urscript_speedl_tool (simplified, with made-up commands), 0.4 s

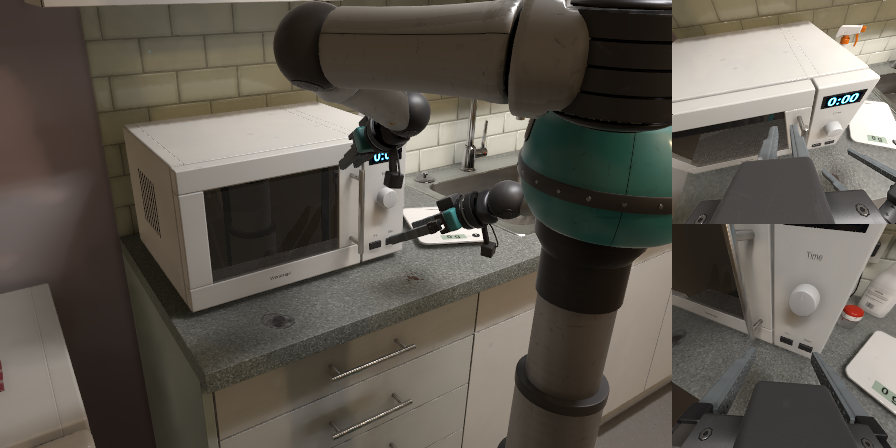R 144 470 1039, -70 50 51, 60 2 80, 80. L 26 306 991, -34 56 75, 91 0 41, 16. Camera 573, 0 40 92, 100 0 0

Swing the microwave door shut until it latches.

right: speedl(in_tool([0.000, 0.000, 0.000, 0.00, 0.00, 0.00]), a=5)
right: rq_move(0)
left: speedl(in_tool([-0.037, 0.011, -0.079, -0.01, 0.00, 0.00]), a=5)
left: rq_move(18)
